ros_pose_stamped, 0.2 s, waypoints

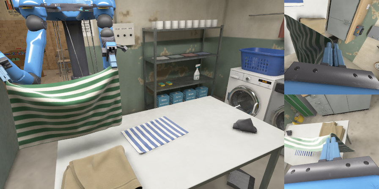R 587 -304 1287, 69 44 -57, 34 -90 -28, 2. L 583 136 1287, 76 -8 -64, 64 0 77, 6. Base. Camera 1386 -47 1476, -85 35 -39, 39 92 -3
right_pose: {position: {x: 0.5872, y: -0.3040, z: 1.2868}, orientation: {x: -0.882, y: -0.097, z: -0.414, w: 0.204}}
right_gripper: {position: 0.0020}
left_pose: {position: {x: 0.5829, y: 0.1356, z: 1.2874}, orientation: {x: 0.651, y: 0.629, z: 0.271, w: 0.326}}
left_gripper: {position: 0.0059}
base: {forward: 0.0000, left: 0.0000, turn_left: 0.000}

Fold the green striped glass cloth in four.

right_pose: {position: {x: 0.5871, y: -0.3041, z: 1.2868}, orientation: {x: -0.882, y: -0.097, z: -0.414, w: 0.204}}
right_gripper: {position: 0.0000}
left_pose: {position: {x: 0.5828, y: 0.1356, z: 1.2875}, orientation: {x: 0.651, y: 0.629, z: 0.272, w: 0.326}}
left_gripper: {position: 0.0071}
base: {forward: 0.0000, left: 0.0002, turn_left: 0.000}
